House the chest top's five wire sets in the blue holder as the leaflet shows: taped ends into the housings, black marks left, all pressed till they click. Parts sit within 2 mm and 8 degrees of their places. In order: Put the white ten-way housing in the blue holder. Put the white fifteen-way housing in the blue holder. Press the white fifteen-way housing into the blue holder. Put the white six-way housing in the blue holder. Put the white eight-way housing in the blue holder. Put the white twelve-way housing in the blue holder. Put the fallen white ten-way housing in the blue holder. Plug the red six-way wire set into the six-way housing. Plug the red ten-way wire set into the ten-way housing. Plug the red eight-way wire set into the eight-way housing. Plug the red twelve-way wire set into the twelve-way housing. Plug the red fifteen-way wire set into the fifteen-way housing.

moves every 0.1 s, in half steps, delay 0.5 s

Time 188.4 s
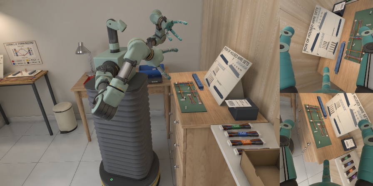C526 R525578487555551565577499436142t500418647i571541647m429541647e453599422 L562562594561549438422525443142t500582647i571459647m429459647e536581680

R498498500 L498498500
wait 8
Rt500501500i499500500m501500500
R496494502t500509500i492496500m508496500
R496492502t500512500i490494500m510494500
Rt500511500i491494500m509494500
Rt500508499i491495499m509495499
Rt500506500i491495500m509495500
Rt500505500i491495500m509495500
Rt500506500i490494500m510494500
Rt500507500i490494500m510494500
Rt500508500i490494500m510494500
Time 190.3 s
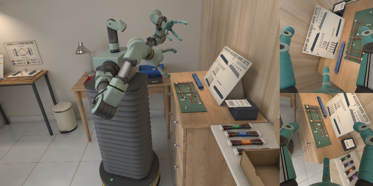C526 R525577487555552565577499436125t500430647i561535647m439535647e453599422 L562562594561549438422525443142t500582647i571459647m429459647e536581680

Rt500508500i490494498m510494498
R496494502t500508500i490494494m510494494
Rt500508500i490494491m510494491
Rt500508500i489493488m511493488
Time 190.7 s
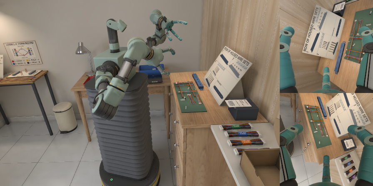C526 R525577487555552565577499436104t500437647i550529647m450529647e454598422 L562562594561549438422525443142t500582647i571459647m429459647e536581680

Rt500511494i490494491m510494491
Rt500512491i490495495m510495495
Rt500512488i491495498m509495498
Rt500513491i490494500m510494500
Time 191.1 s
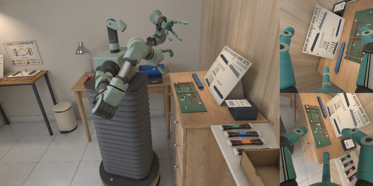C526 R525577487555551565577499436078t500447647i538522645m462522645e454598422 L562562594561549438422525443142t500582647i571459647m429459647e536581680

Ri495497500m505497500
R496490500t500507498i495497500m505497500e502494500 L496490502e502494500
R496476500t500505499e502478500 L496474502e502480500
R496456500t500505500e502460500 L496454502e502460498
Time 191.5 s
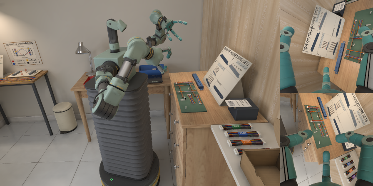C526 R525576487555551565577499436050t500460642i525514633m475514633e454598422 L562562594561549438422525443142t500582647i571459647m429459647e536581680

R498438500t500505500e508444501 L496438500e503444496
R498430500t500506500e508438501 L498430500e503436496
R498428502t500506500e508434501 L498428500e503434496
R498434502t500502499i497499498m503499498e504438501 L498434500e502438498
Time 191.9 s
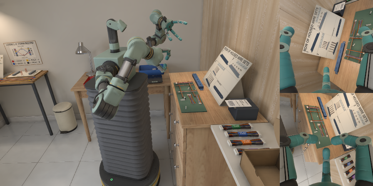C526 R525576487555551566577499436028t500473633i517510633m483510633e454598422 L562562594561549438422525443142t500582647i571459647m429459647e536581680

R498440502t500503497i494497496m506497496e502442500 L498440500e502444500
R496442500t500501500i501500500m499500500e502444500 L496442500e502446500
R496448500i502501501m498501501e498448500 L498448502e500450502
R496460500e494458499 L496460502e499460504
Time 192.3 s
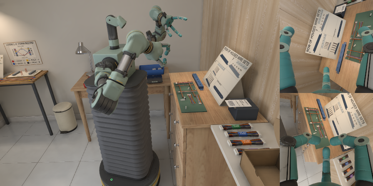C526 R525568487555551566577499436021t500479633i515508633m485508633e454591423 L562554594561549438422525443142t500582647i571459647m429459647e536574680

hold
hold
L498498500
hold
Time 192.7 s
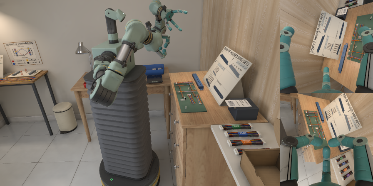C526 R525558487555551566577499436013t500483631i511507630m489507630e455581423 L562544594561549438422525443142t500582647i571459647m429459647e536564679

hold
hold
hold
B501507506
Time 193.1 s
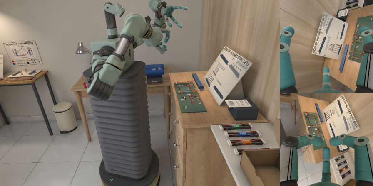C526 R525554487555552565577499436017t500483633i514508632m486508632e453575422 L562540594561549438422525443142t500582647i571459647m429459647e536559680

B503519517
B506534531
B507546543
B508556551
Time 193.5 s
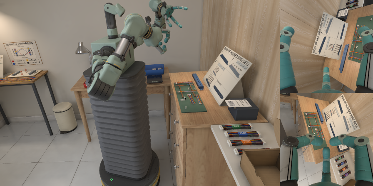C526 R525554487555552565577499436018t500483633i514508632m486508632e454576422 L562540594561549438422525443142t500582647i571459647m429459647e536559680

R504496518 B508560554
B509559553
B508552548
B506541538
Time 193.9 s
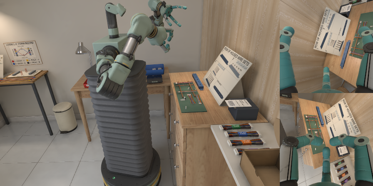C526 R532554497552551569580499440018t500483633i514508632m486508632e463575429 L563539605565549442425526439142t500582647i571459647m429459647e534559690

B504527526
B502513512
hold
hold
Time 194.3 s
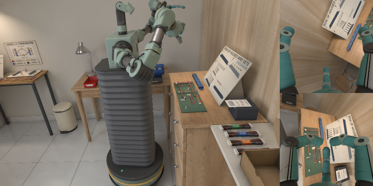C526 R553554536541552575588499453018t500483633i514508632m486508632e492575453 L568540648572549451435524428142t500582647i571459647m429459647e525559722

hold
hold
hold
hold
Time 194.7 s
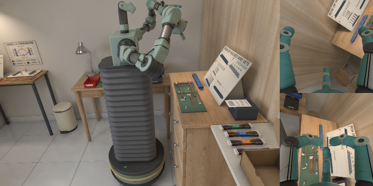C526 R558554551536552577591499458018t500483633i514508632m486508632e505576468 L566540663575549456439525425142t500582647i571459647m429459647e519558738

hold
hold
hold
hold
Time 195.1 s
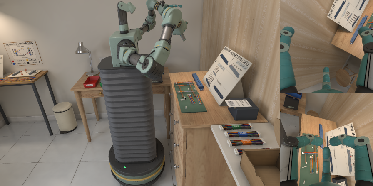C526 R558554548536551578591499458018t500483633i514508632m486508632e506576468 L566540661575549456439525425142t500582647i571459647m429459647e518559738

hold
hold
hold
R497522488501514522500
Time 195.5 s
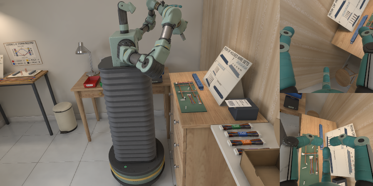C526 R558554550536552578591499458018t500483633i514508632m486508632e506576468 L566540662575549456439525425142t500582647i571459647m429459647e518559738

R497546474501528544500
R495570460502544566500
R496582454503552576500
R496588452502558578500
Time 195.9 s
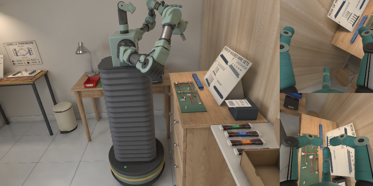C526 R558554549536551578591499458018t500483633i514508632m486508632e506576468 L566540662575549456439525425142t500582647i571459647m429459647e519559738

R496590450502562578500
R496590450500566577500
R496590450499570575500
R496590452497574571500
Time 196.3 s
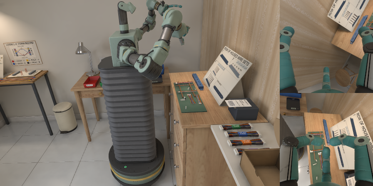C526 R558561545535559573582519445018t500483633i514508632m486508632e504576467 L566540662575549456439525425142t500582647i571459647m429459647e519559738

R496590452494576567500
R496590452492578564500
R496590452492580562500
R496590452491584558500
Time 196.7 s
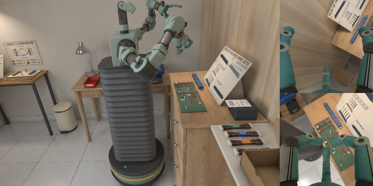C526 R558576537529572563544548424018t500483633i514508632m486508632e498576465 L566540662575549456439525425142t500582647i571459647m429459647e519559738

R496590452489586554500
R496590452486588550500
R496590452486588546500
R496592452483590542500
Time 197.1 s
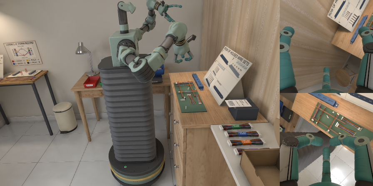C526 R557591529523584549491552415018t500483633i514508632m486508632e495577464 L566540662575549456439525425142t500582647i571459647m429459647e519559738

R496590452481592539500
R496590452480592535500
R496590452478594531500
R496592452477594527500
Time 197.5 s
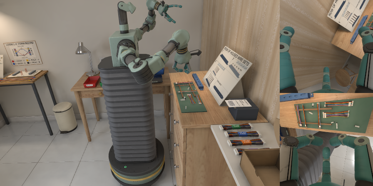C526 R557606521516592535440537429018t500483633i514508632m486508632e494579464 L566540662575549456439525425142t500582647i571459647m429459647e519559738

R498594454475592523500
R497600462478578519500
R497604472481560512500
R498600482489536505500
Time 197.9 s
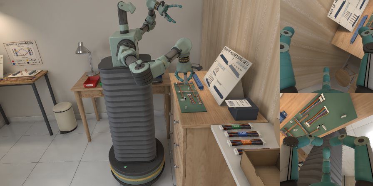C526 R557621513509598519407515466018t500483633i514508632m486508632e495582464 L566540662575549456439525425142t500582647i571459647m429459647e519559738

R497586490
R498556498
R496528500
R498508502500500500500
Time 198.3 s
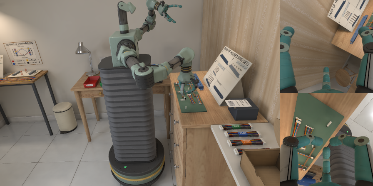C526 R557636505502600504401501512018t500483633i514508632m486508632e497586465 L566540662575549456439525425142t500582647i571459647m429459647e519559738

hold
hold
hold
hold
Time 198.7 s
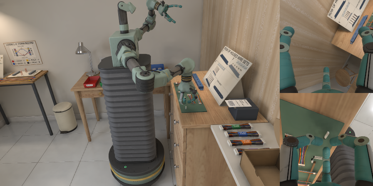C526 R557650504500600500403500523018t500483633i514508632m486508632e497592466 L566540662575549456439525425142t500582647i571459647m429459647e519559738

R494510499
R492522499
R490528499
R494526499
R496522500
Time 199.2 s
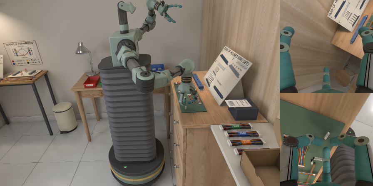C526 R557650504500600500403500523018t500483633i514508632m486508632e497592466 L566540662575549456439525425142t500582647i571459647m429459647e519559738

R498518500
hold
R498504500
R498500500
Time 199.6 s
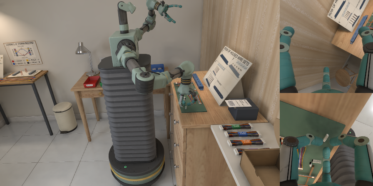C526 R556654504500600500403500523018t500483633i514508632m486508632e496593466 L566540662575549456439525425142t500582647i571459647m429459647e519559738

hold
hold
Rt500504500i497498500m503498500
Rt500505500i496498500m504498500
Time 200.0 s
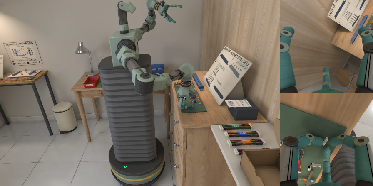C526 R556657504500600500403500523018t500483633i514508632m486508632e496595467 L566540662575549456439525425142t500582647i571459647m429459647e519559738

Rt500505500
Rt500505500i496498500m504498500
Rt500504500i496498500m504498500
Rt500505500i496498500m504498500
Rt500499500i496497500m504497500
Ri496496499m504496499
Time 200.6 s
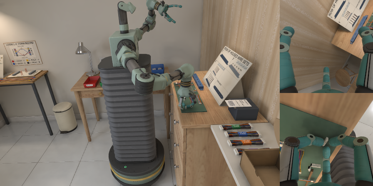C526 R556657503500600500403500523013t500486633i512507632m488507632e496595467 L566540662575549456439525425142t500582647i571459647m429459647e519559738

Ri495496499m505496499
Rt500505498i498498497m502498497
R498498500t500507497i496497496m504497496
R498490500m504497495
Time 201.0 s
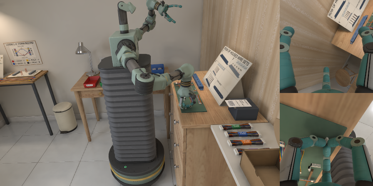C526 R556657504500600500403500523005t500490633i509506633m491506633e496595467 L566540662575549456439525425142t500582647i571459647m429459647e519559738

R498480500i496496496m504496496
R498466502
R501456508
R512458535500498500500
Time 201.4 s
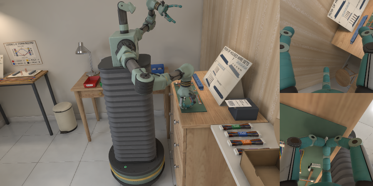C526 R556657504500600500403500523003t500488634i507504634m493504634e496595467 L566540662575549456439525425142t500582647i571459647m429459647e519559738

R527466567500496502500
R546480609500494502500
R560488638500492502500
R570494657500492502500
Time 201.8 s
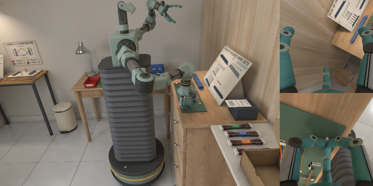C526 R556655503500600500403500523003t500490633i507506633m493506633e496594466 L566540662575549456439525425142t500582647i571459647m429459647e519559738

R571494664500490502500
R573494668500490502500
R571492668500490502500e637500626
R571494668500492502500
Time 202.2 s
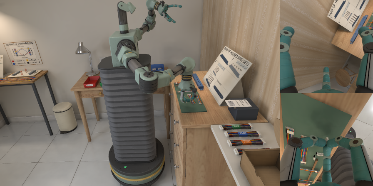C526 R559649511499600500402499521001t500491633i507505633m493504633e503594469 L566540662575549456439525425142t500582647i571459647m429459647e519559738

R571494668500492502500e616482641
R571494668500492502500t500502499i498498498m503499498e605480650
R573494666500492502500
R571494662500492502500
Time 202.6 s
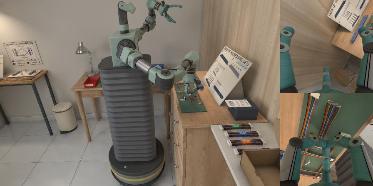C526 R570649536498600500401498516000t500492632i507504632m493504633e525599484 L567540662575549456439525425142t500582647i571459647m429459647e519559738

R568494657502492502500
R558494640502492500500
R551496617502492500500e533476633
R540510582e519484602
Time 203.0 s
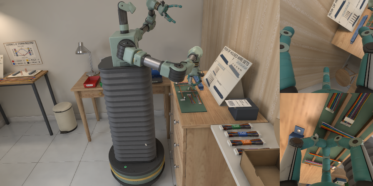C526 R582648563496600500401496512000t500492632i507504632m493504633e544597506 L566540662575549456439525425142t500582647i571459647m429459647e519559738

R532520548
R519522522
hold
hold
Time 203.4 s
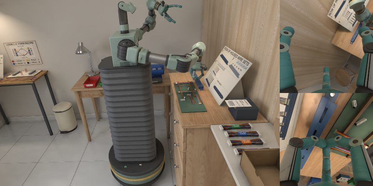C526 R593648589494600500400494507000t500492632i507504632m493504633e555594531 L566540662575549456439525425142t500582647i571459647m429459647e519559738

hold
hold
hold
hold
